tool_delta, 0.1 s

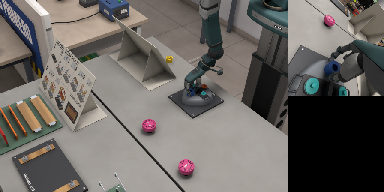R 249 1185 1400, 0 100 0, -95 0 -30, 14, tips 7 25 126, 31 63 125, 6 45 70. Base. Camera 1269, 0 66 75, 100 0 0

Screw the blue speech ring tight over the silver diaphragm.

R498501500500500500487t509513496i491488495m500500499 B500500500
